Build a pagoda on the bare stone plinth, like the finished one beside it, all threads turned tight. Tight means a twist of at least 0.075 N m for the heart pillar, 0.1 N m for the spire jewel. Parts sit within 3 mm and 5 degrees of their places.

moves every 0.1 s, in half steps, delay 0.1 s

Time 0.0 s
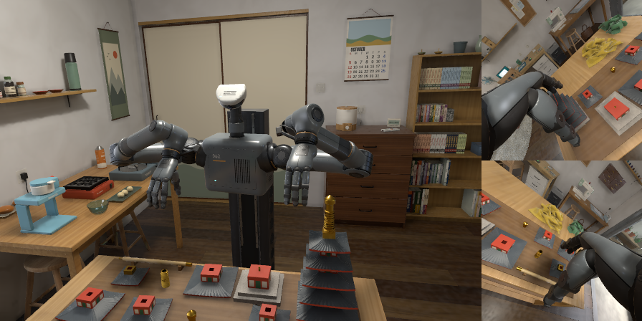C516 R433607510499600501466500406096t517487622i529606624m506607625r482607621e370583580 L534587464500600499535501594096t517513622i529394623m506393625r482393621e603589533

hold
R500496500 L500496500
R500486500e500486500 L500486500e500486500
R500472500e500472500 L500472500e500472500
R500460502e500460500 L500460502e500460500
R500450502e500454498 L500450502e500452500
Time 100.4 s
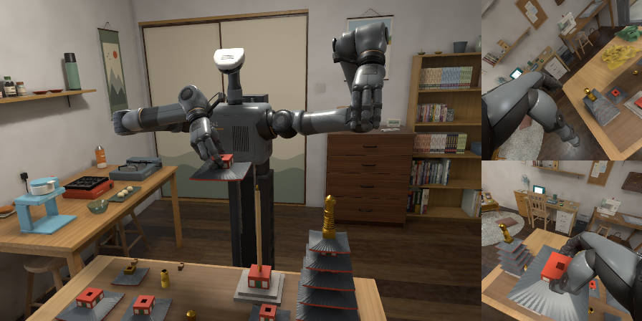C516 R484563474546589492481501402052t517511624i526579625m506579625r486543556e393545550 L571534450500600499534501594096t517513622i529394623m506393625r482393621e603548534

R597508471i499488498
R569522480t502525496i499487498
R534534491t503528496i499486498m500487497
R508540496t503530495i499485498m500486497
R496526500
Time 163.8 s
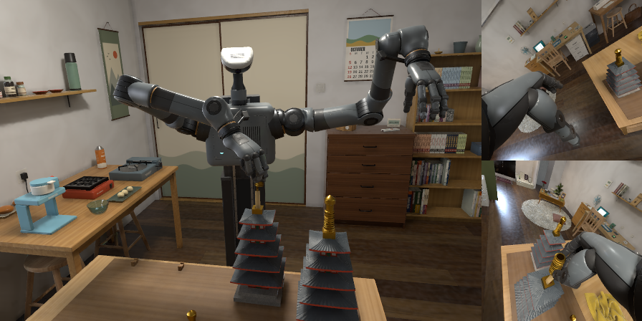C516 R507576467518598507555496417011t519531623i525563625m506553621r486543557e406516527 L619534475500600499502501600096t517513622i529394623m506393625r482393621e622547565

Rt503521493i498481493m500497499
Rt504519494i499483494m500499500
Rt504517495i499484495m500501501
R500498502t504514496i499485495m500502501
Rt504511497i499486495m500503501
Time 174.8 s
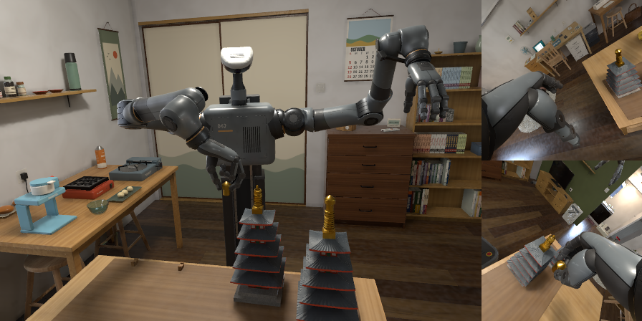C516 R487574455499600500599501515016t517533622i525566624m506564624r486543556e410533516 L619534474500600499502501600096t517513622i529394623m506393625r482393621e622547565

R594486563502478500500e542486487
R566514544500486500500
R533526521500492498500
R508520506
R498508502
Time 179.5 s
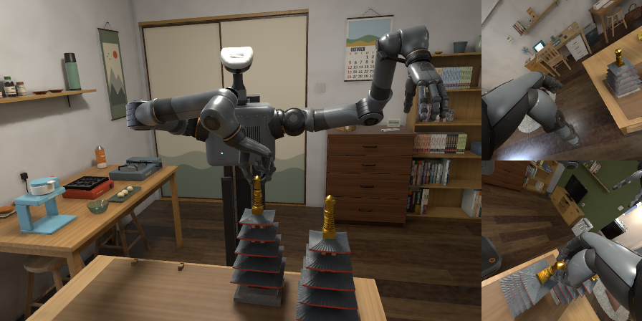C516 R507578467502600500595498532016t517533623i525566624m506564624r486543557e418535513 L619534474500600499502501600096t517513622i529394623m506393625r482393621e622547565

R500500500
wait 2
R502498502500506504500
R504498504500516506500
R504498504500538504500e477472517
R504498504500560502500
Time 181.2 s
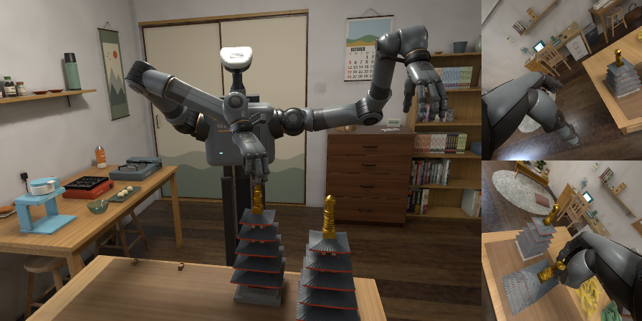C516 R507578468500600501529501404016t517532623i525566624m506563624r486543557e420505527 L618534474500600499502501600096t517513622i529394623m506393625r482393621e622547565

R504498494498602502500e602482496
R504498492496602502500
R502498494496602502500
R502500494498602500500e600514495
R502500496498596500500t502521493i499490497m500490496e596516501
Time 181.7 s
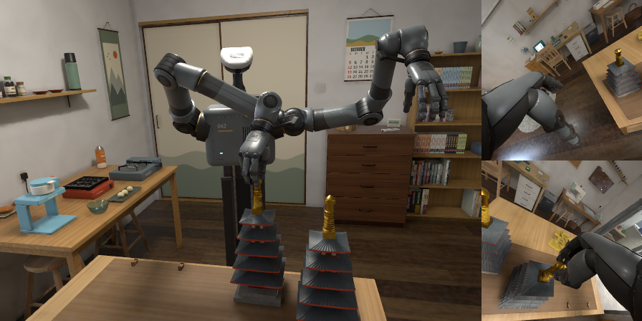C516 R508578467499600500447499415016t517532623i525566624m506563624r486543557e445502526 L619534475500600499502501600096t517513622i529394623m506393625r482393621e622547565

R500500498498576502500t500505499i500497499m500498499
R500500498500550502500t500499500i500501500m500501500
Rt501499500i500502500m500501500
Rt502499500i500502500m500501500
Rt502499499i500503500m500502499
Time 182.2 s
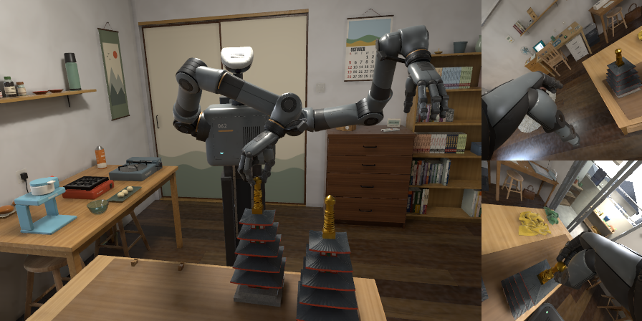C516 R508578467499600500406499467021t515529623i525567624m506566624r486543557e460506525 L619534475500600499502501600096t517513622i529394623m506393625r482393621e622547565

Rt501494500i501505501m500506500r500499502
Rt501493500r500499505
R500500500i500501500r500499505
Rt500498501r500499505
Rr500499505
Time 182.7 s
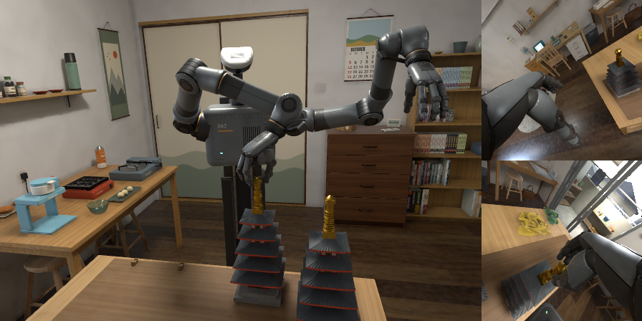C516 R508578467499600500406499467033t517522623i526572625m506571624r487542560e460506525 L619534474500600499502501600096t517513622i529394623m506393625r482393621e622547565

R500500502500494500500r500499504
R498500504500476498500i500501500
R498500506502452498500e458474511
R498498504502418498500
R498498502500394498500e405472513
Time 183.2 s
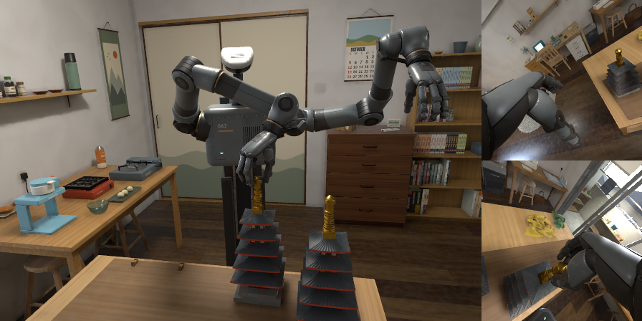C516 R508578467500600500413500450034t517521624i526572624m506572624r487541566e456503526 L619534474500600499502501600096t517513622i529394623m506393625r482393621e622547565

R498500504500384498500
R498500504502382500500e386498508
R498500502502382500500
R498500500500386500500e396528504
R498502500500394498500
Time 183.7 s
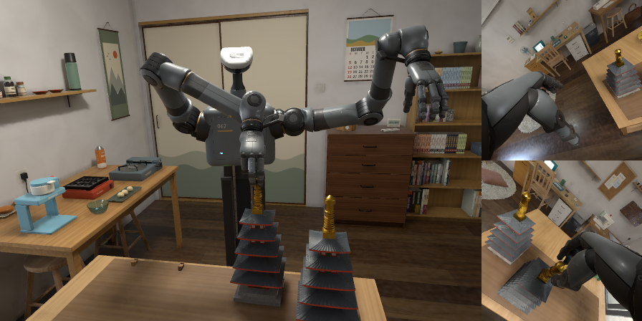C516 R508577468499600501500501400034t517521624i526572624m506572624r487541566e428501528 L619534474500600499502501600096t517513622i529394623m506393625r482393621e622547565

R498500500500402498500e434536498
R498498500500410498500
R500498498500414498500e461558477
R502500496502414498500e463594459
R500500496502410500500e478624445
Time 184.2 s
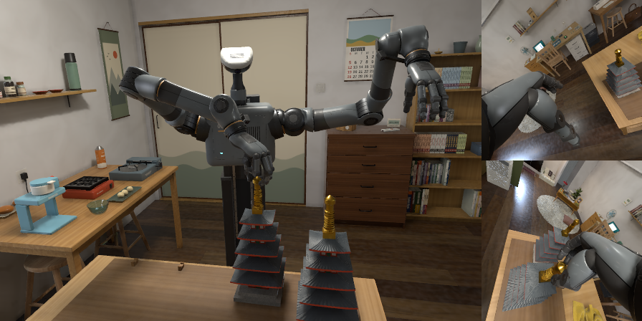C516 R508577468500600500579500438034t517521624i526572624m506572624r487541566e411512526 L619534475500600499502501600096t517513622i529394623m506393625r482393621e622547565

R498500496500406500500e502634442
R496500498500412500500t500507499i500495500m500495500
R498500500502426500500i499490500m500490500
R502498502502446500500i499490500
R502500502500470500500t500503500i500495500m500496500
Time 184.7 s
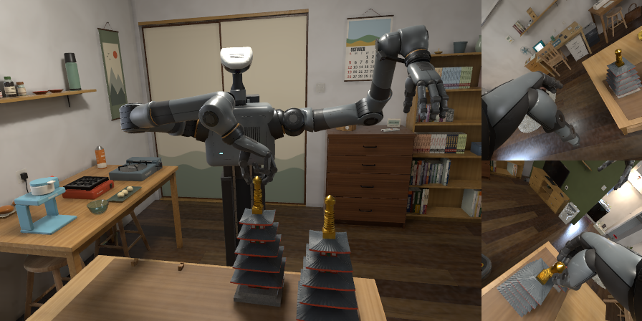C516 R507578467500600500599500512024t517526623i525567625m506567624r487541566e413538514 L619534474500600499502501600096t517513622i529394623m506393625r482393621e622547565

R498500500500488500500t500505499i500498499m500499499
Rt502520494i499492497m500493497r500500498
R498500500500504500500t503533486i499485494m500487493r500500497
R500500500500508500500t504534484i499483493m500484492
R502500500500524500500t504534485i498481493m500483492r500500497
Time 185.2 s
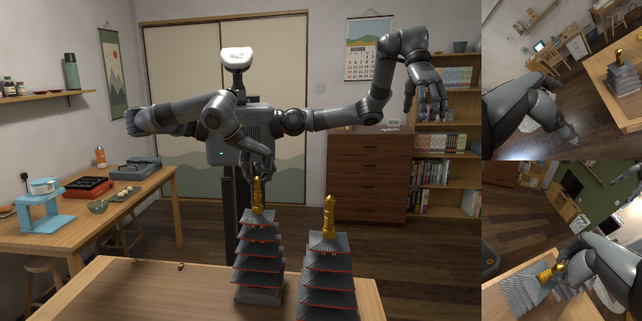C516 R507578467500600500597499525017t517530623i525563624m506563624r487541564e416540512 L619534474500600499502501600096t517513622i529394623m506393625r482393621e622547565

R502498502500548500500r500500497
R502500502500570500500
R502500502500586502500t505532486i499483494m500484493r500500497e465422541
R502500502500594500500t505530487i499484494m500485493e486382552
R500502502500592500500t504529488i499485494m500486494r500501497
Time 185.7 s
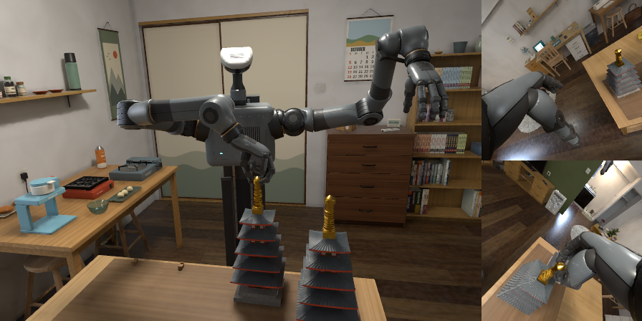C516 R507578467500600500597501476016t516530623i525563624m506562624r487541560e409531518 L619534474500600499502501600096t517513622i529394623m506393625r482393621e622547565

R500502502500588500500t504527490i499485495m500487495e513434528
R500502500500590500500t504526490i499486495
R500502500500598500500t504525491r500501499
R502502500500606502500i499487496m500488495e564464494
R502502500500612502500t504524492
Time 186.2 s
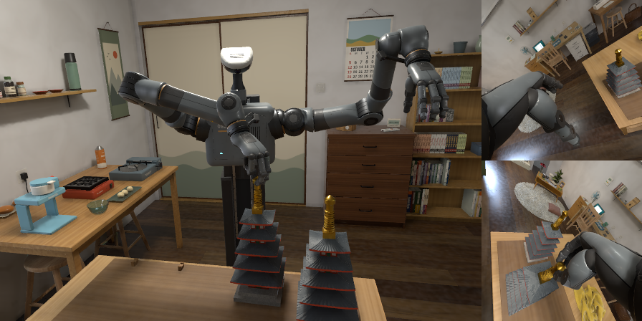C516 R507577468501600501553500415016t516530623i525563624m506563624r487542557e413513525 L619534474500600499502501600096t517513622i529394623m506393625r482393621e622547565

R502502500498616502500e602470488
R502502500500618502500t503523492
R500502500500618502500m500489495e618492490
R500502500500618502500e620498500
R500502500500610502500t502515495i499492497m500493497
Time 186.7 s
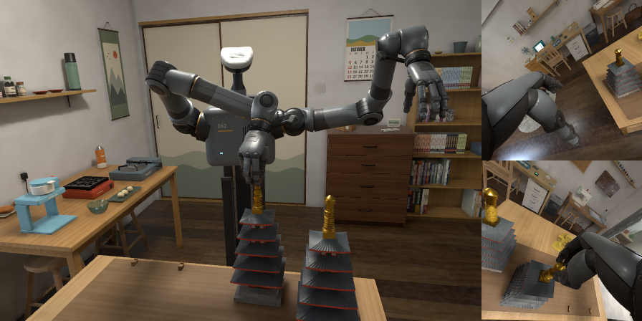C516 R508577467501600500444501417017t517530623i525563625m506563624r486543557e439506522 L619534474500600499502501600096t517513622i529394623m506393625r482393621e622547565

R500502502502582502500t501504499i500498499m500498499
R500502502502552502500t500499500i500501500m500501500e548516498
Rt500499500i500501500m500501500
R500502502502498500500t500499500i500502500m500502500
R500502502502474500500t500498500i500503500m500502500
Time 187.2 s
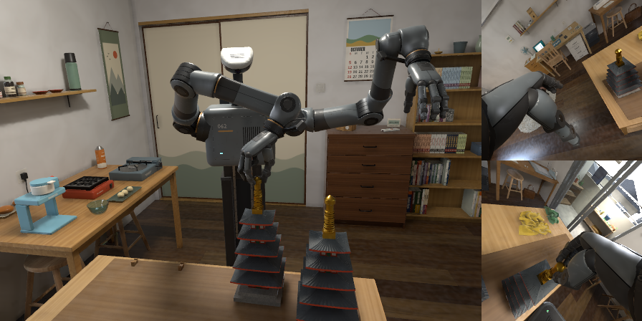C516 R508577467500600499405500467021t516528623i525564625m506564624r486543557e456509522 L619534474500600499502501600096t517513622i529394623m506393625r482393621e622547565

R500502502502448500500t501494500i501507500m500507500r500499502
R500500500500416500500r500499505
R498498502500394500500r500499505e408478509
R498498504500386500500t500499500i500501500r500499506
R498500504500384500500r500499505e388504510
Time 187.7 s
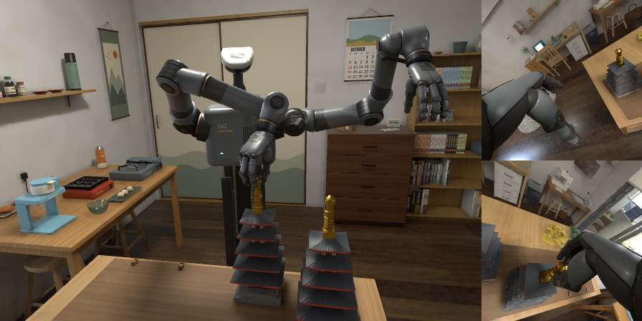C516 R508578467500600500440500420033t517522623i526572625m506571624r487541561e442505522 L619534474500600499502501600096t517513622i529394623m506393625r482393621e622547565

R498502502502382498500r500499504
R498500500502384498500e398528512
R498500500500392498500
R498498500500400498500
R498498500500408500500
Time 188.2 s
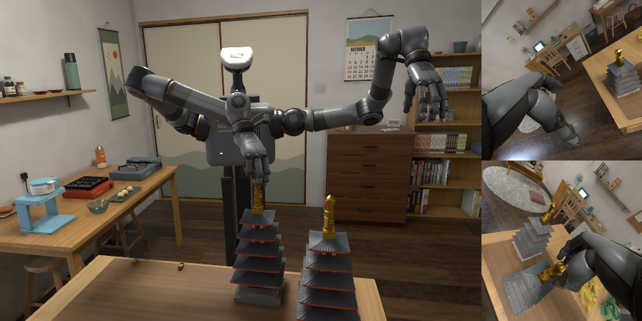C516 R508578468500600501531501405034t517522623i526572625m506572624r487540566e416510525 L619534474500600499502501600096t517513622i529394623m506393625r482393621e622547565

R500498496500414498500
R502500496502416498500e479576469
R500498496500410500500e490616452
R496500496500406500500e514618448
R496500498502412500500t500505500i499494500m500495500
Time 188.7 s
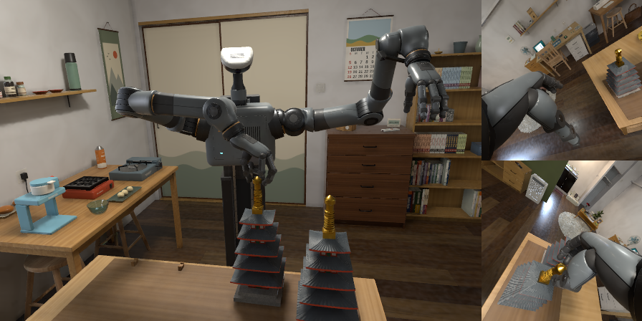C516 R508578468500600500595500468034t517522623i526572625m506572624r487540566e408528519 L619534475500600499502501600096t517513622i529394623m506393625r482393621e622547565

R498500500502426500500t500511500i499489500m500489500
R502500502500448500500t500505500i500498500m500498500
R502500502500472500500t501517496i499493498m500493498r500501498
R500500500500490500500t503529489i499487495m500489495r500500497
Rt504535484i499483494m500485493r500500497
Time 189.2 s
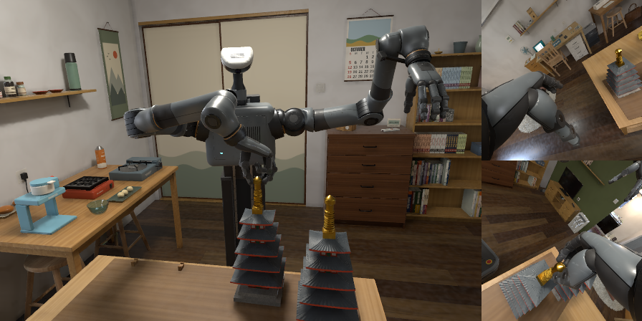C516 R507578467500600500597500525020t517528623i525565624m506565624r487540566e416541512 L619534474500600499502501600096t517513622i529394623m506393625r482393621e622547565

Rt504533485r500500497
Rt504534485i498481494m500484493r500500497
Rr500500497
Rr500500497
Rt505533485i499483493 L502500500
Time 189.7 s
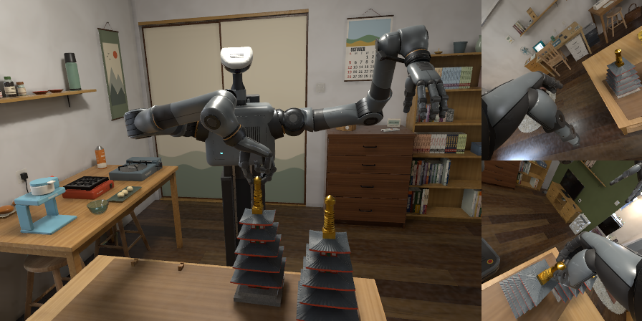C516 R507578467501600501597499526016t517531623i525564624m506563623r487540561e417541512 L619534474500600499502501600096t517513622i529394623m506393625r482393621e622547565

Rt504530487i499484494m500487494r500501498
Rt504528489i499486495m500488495r500501498
Rt504527489 L500500500
Ri499487495m500489495r500501499
R502500500500504500500t503526490
R502500500500512500500r500501499
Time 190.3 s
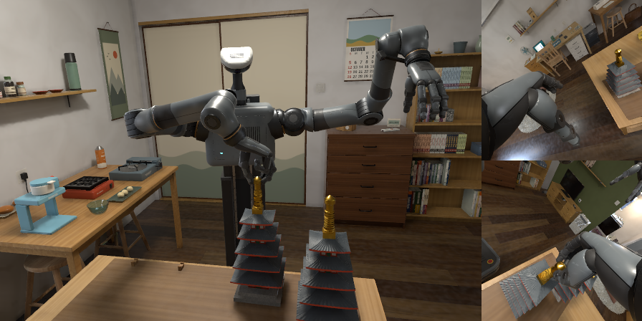C516 R507578467501600501597499526017t517531623i525564624m506563624r487542557e417541512 L619534474500600499502501600096t517513622i529394623m506393625r482393621e622547565

R500500500500530500500
R502500502500552500500t503528489i499486495m500488495
R502502502500572500500e457460529
R502502502500584500500t504529488i499485495m500487495e463440535
R502502502500590500500
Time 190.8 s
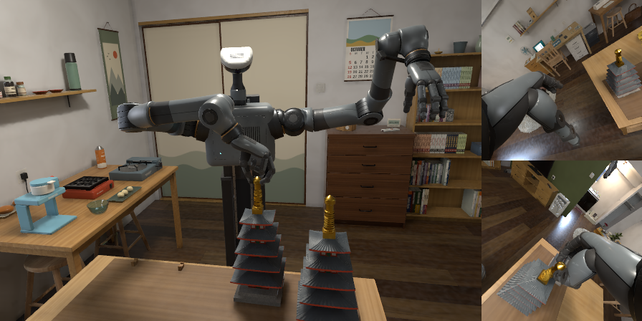C516 R507578467500600501598500482017t517531623i525564624m506563624r486543556e410537516 L619534474500600499502501600096t517513622i529394623m506393625r482393621e622547565

R502502502500592500500
R502502500500594500500
R502502500500598500500
R502502500500604500500
R504502500500610500500e569466482
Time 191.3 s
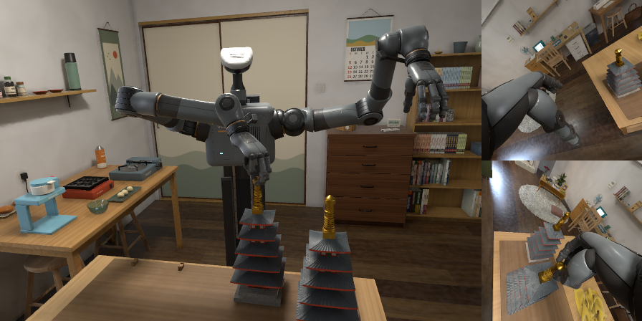C516 R507578468501600501549500413017t517531623i525564624m506564624r486543556e409524521 L619534474500600499502501600096t517513622i529394623m506393625r482393621e622547565

R504502500500616502500
R502502498500616502500e603472480
R500502498502616502500t504528489e612472490
R500502498502616502500
R500502500502618502500e618482504
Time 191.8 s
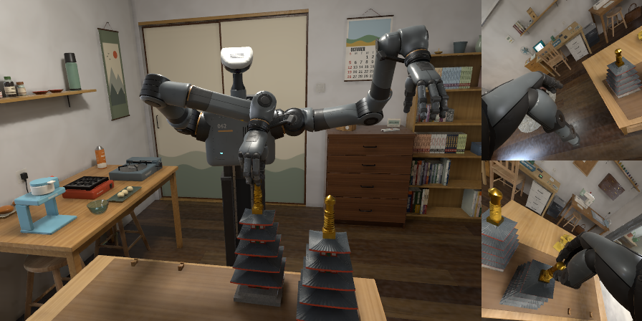C516 R508578467502600500448501415017t517531623i525564624m506563624r486543556e431516517 L619534475500600499502501600096t517513622i529394623m506393625r482393621e622547565

R498502500502602502500t502515496i499493498m500493498e611468522
R498502500500574502500t500501500i500500501m500499500e587470527
R498502502500542502500t500499500i500501500m500501500e557480522
Rt500499500i500502500m500502500e529486515
R498502500502490500500t500499499i500502499m500502499
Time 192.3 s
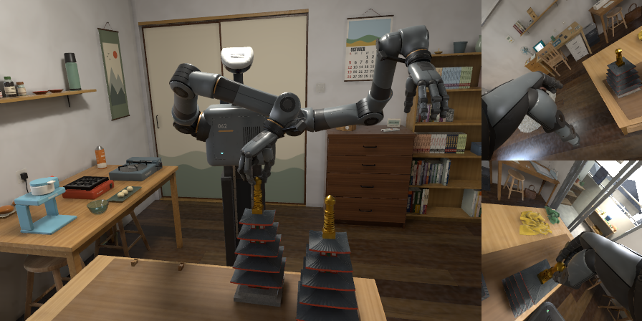C516 R508578467501600500406500466020t517529624i525565625m506564624r486543556e455510521 L619534475500600499502501600096t517513622i529394623m506393625r482393621e622547565

R500502500502466500500t500498500i500503500m500503500
R500500500500438500500t500493500i501506500m500506500r500499504e454478506
R498500502500410500500i500504500m500505501r500499505e420482503
R498498504500392500500t500496500r500500506
R498500504500384498500t500499500r500499505
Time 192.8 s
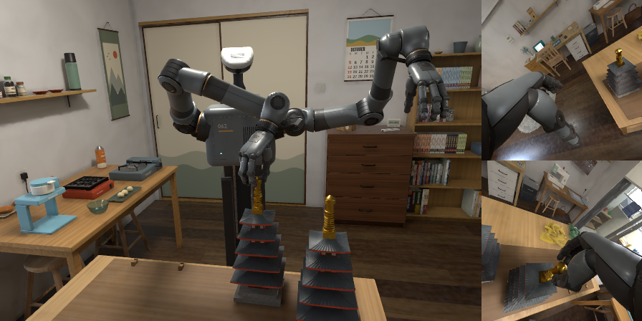C516 R508578467500600501436501423033t517522623i526571624m506571624r487542560e446506522 L619534474500600499502501600096t517513622i529394623m506393625r482393621e622547565

R498500502500382498500r500499505e386510510
R498500502500382500500
R500498502500386500500
R500498500500396498500e424534509
R498500498500402498500
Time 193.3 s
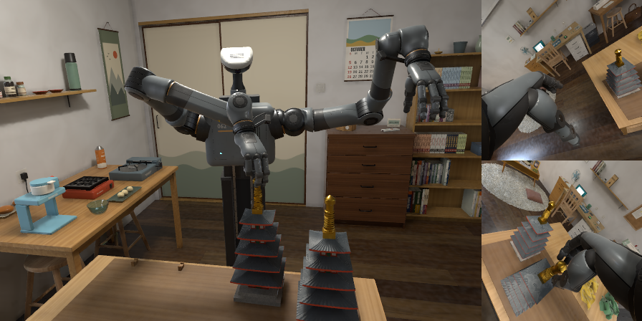C516 R508578468499600500537501407034t516521623i526571624m506571625r487541566e418510524 L619534474500600499502501600096t517513622i529394623m506393625r482393621e622547565

R498498498500410498500
R498498496500416498500e473554483
R500498496500414498500e481588463
R500500498500408500500e498620450
R498500498500406500500t500502500i500499500m500498500e522622449
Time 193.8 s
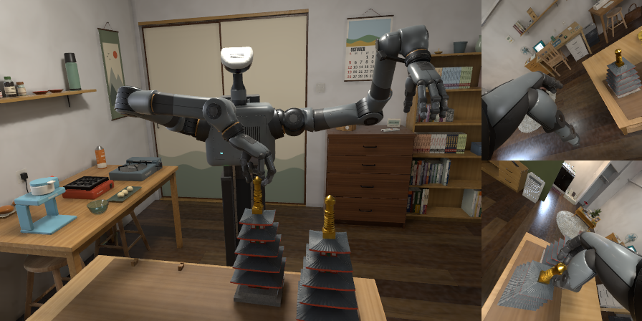C516 R508578468500600500594500465033t516521623i526571624m506571625r487541566e408524521 L619534475500600499502501600096t517513622i529394623m506393625r482393621e622547565

R496500496502416500500t500508500i499494500m500492500
R498500498502432500500t500506500i500495500m500495500
R502500502500456500500t501509499m500496499
R500500502500478500500t502520494i499490498m500491496r500500497
Rt504533487i499484495m500485493
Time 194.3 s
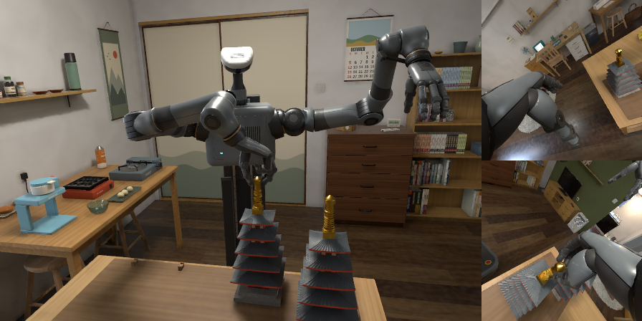C516 R507578467501600501597499523022t517528623i525566624m506565624r487541566e416543512 L619534474500600499502501600096t517513622i529394623m506393625r482393621e622547565

Rt504534485i499483494m500484493r500500497
R502498500500506500500t505534485i499482494m500483493r500500497
R502498502500514500500
R502498502500534502500r500500497
R502500502500556502500t505533485i499483494m500484493
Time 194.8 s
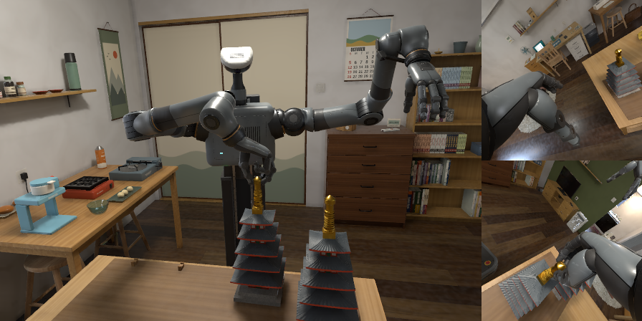C516 R507578467501600501598499519016t516531623i525564624m506563624r487541561e415543512 L619534474500600499502501600096t517513622i529394623m506393625r482393621e622547565

R502500502498576500500t504531486i499485494m500485493r500501497e455454530
R500500502498588500500t504529488i499486495m500487494
R502500502500592500500t504528488r500501498e475444529
R504500502502592498500t504527489r500501498
R502500502502594498500i499487495
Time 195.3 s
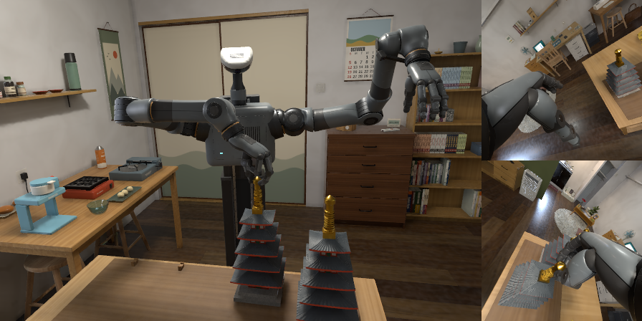C516 R507578468500600500584500446016t516531623i525564624m506563624r487542557e406532519 L619534475500600499502501600096t517513622i529394623m506393625r482393621e622547565

R502502502500600500500i499487496m500487495
R504502500500608502500e553468486
R504500500500612502500
R502500498500616502500e593468479
R502502498500618500500t504526490e607464484
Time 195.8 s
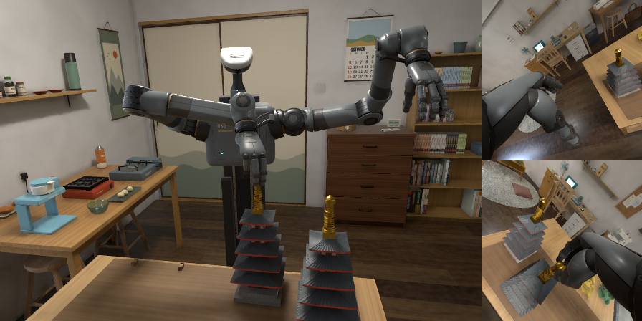C516 R508578468501600501514500401017t516531623i525564624m506564624r486543556e416523518 L619534474500600499502501600096t517513622i529394623m506393625r482393621e622547565

R502500498500618502500e614472488
R500500498502618502500e614484494
R500502498502616502500t504522492i499489496m500490495e620468514
R498502500502594502500t501509498i500496499m500496499e607458528
R498502500502566502500t500500499i500501500m500501500e579468529
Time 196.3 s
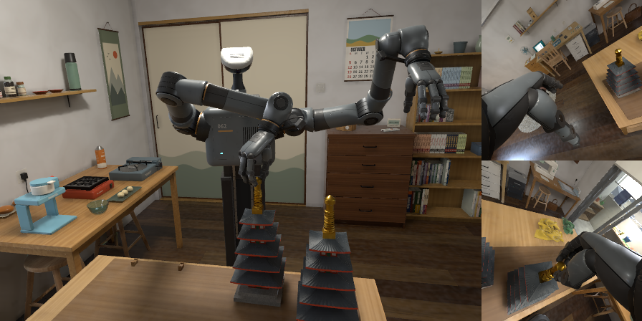C516 R508578467501600500415501448017t516530623i525564624m506563624r486543556e445515516 L619534475500600499502501600096t517513622i529394623m506393625r482393621e622547565

R498500500502534500500t500499500i500501500m500501500e547480520
R498500500502508500500t500499500i500502500m500502500
R498500502500482500500t500499500i500502500m500502500e494486508
R500502502500460500500t501496500i500505500m500504500r500500501
R500500502500430500500t501493500i500505500m500506500r500499505
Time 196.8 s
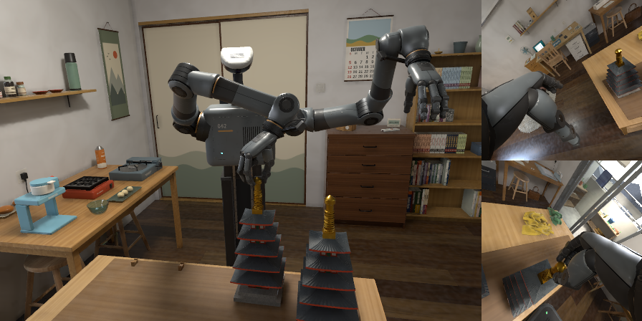C516 R508578467501600500409501458023t516527623i525567624m506566624r486543556e455509521 L619534474500600499502501600096t517513622i529394623m506393625r482393621e622547565

R500500502500400500500m500504500r500497506
R498498502500386500500t500497500r500498507
R496500504500384500500t501500500r500499505
R498500502500384498500t500501500r500500504
R500500502500384498500e394528512
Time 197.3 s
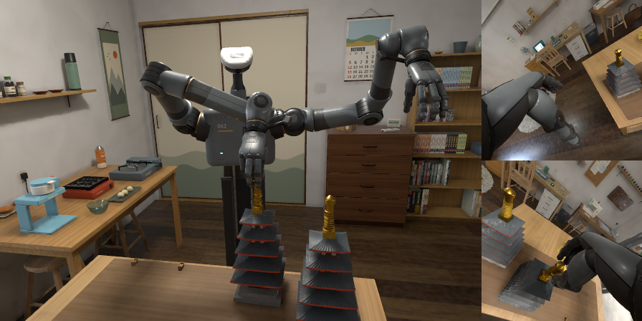C516 R508578468500600500481500402034t517521623i526571624m506571624r487540565e432507522 L619534474500600499502501600096t517513622i529394623m506393625r482393621e622547565

R498500502500388500500
R498500500500394500500
R498498498500400498500e452532502
R498498496500408498500
R500498498500412498500e477570475
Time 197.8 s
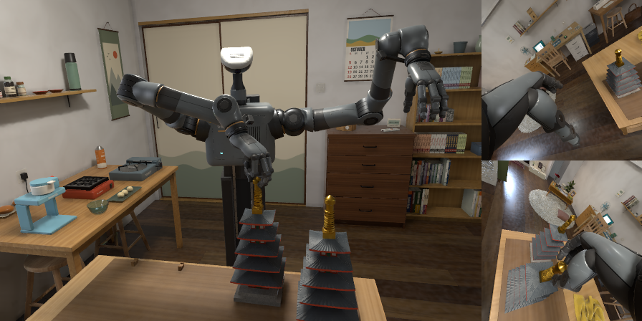C516 R507578468500600500572500431033t517522623i526571624m506571624r487540566e410515525 L619534474500600499502501600096t517513622i529394623m506393625r482393621e622547565

R502500498502410498500e488614456
R498500496502406500500e510630448
R496500496500410500500t500504500i500496500m500496500e534600455
R496500498500422498500t500510500i499490500m500490500
R500498502500444500500t501507499i500497499m500497499
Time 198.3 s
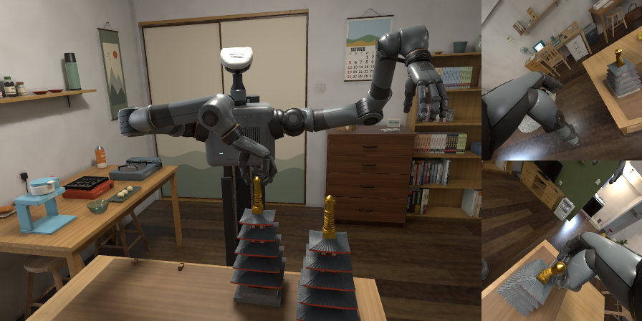C516 R507578467501600500600499505028t517524623i526569624m506569624r487540566e411540515 L619534474500600499502501600096t517513622i529394623m506393625r482393621e622547565

R502498502500468500500t500499500i500501500m500500501
R500500502502486500500t501506498i500495499m500497499
R498500500t502521493i499487497m500489496r500500498
Rt504534486i498482494m500483492r500500497
Rt504534486i499482494m500484493r500500497
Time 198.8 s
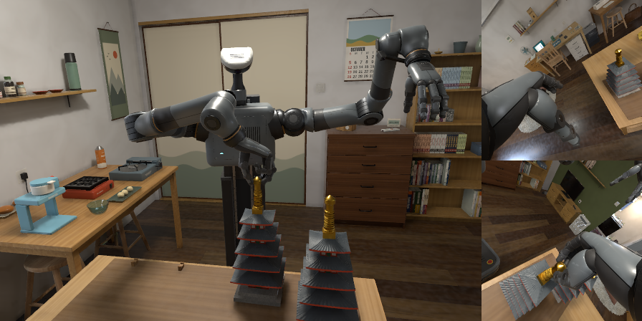C516 R507578467501600501596499527017t517530622i525564624m506563624r487540565e416544512 L619534474500600499502501600096t517513622i529394623m506393625r482393621e622547565

Rt505533486m500484493r500500497
Rr500500497
Rt505533485r500500497
Rt505532486r500500497
Rt505530487i499483494m500485493
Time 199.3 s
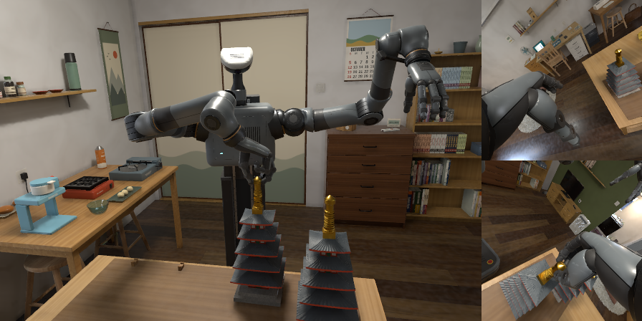C516 R507578467501600501596499526016t516531623i525564624m506563624r487540560e416544512 L619534474500600499502501600096t517513622i529394623m506393625r482393621e622547565

Rt504529487i499484494r500501498
Rt504529488m500486494r500501498
Rt504528488
Rt504528489i499485495r500501499
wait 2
R500500500500508500500
R500500500500518500500t504527489m500487494r500501499
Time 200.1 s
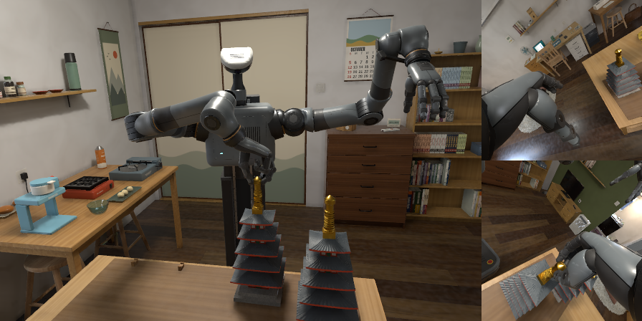C516 R507578467501600501597499526016t516531623i525564624m506563624r487542557e416544512 L619534474500600499502501600096t517513622i529394623m506393625r482393621e622547565

R500500502500538500500
R500500502500560500500
R500500502500580502500e455452530
R500500502500590502500
R502500502500594500500e479442527
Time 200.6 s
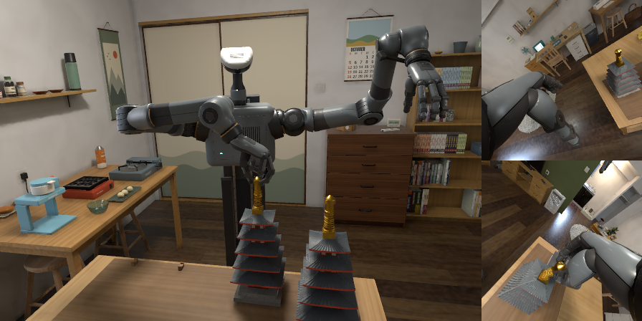C516 R507578467500600501597500474016t517531623i525564624m506564624r486543556e408538516 L619534474500600499502501600096t517513622i529394623m506393625r482393621e622547565

R502500502500594498500
R502502500500594500500e516454509
R502502500500600502500
R502502500500608502500e554462488
R502502500500614500500
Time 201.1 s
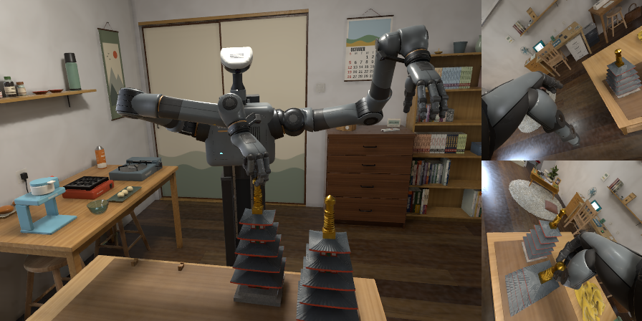C516 R507578468501600501549501413016t517531623i525564624m506563624r486543556e409526520 L619534474500600499502501600096t517513622i529394623m506393625r482393621e622547565

R500502498500616502500
R500502498502616502500e607476480
R500502498502616502500
R500502500502618504500e618476500
R498502500502612504500t503521492i499489496m500490496e625452524
